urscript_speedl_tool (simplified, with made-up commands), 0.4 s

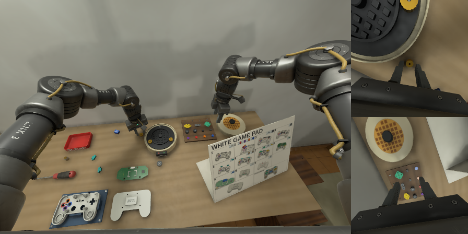R 215 546 471, 0 100 0, 7 0 -100, 50. L -225 667 457, -1 100 0, -88 -1 -47, 30. Base. Camera 702, -1 76 65, 100 2 0

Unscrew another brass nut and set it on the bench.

right: speedl(in_tool([0.000, 0.000, 0.000, 0.00, 0.00, 0.00]), a=5)
right: rq_move(139)
left: speedl(in_tool([0.052, -0.016, -0.111, 0.01, 0.00, 1.38]), a=5)
left: rq_move(185)
set_base([0.000, 0.000, 0.000])
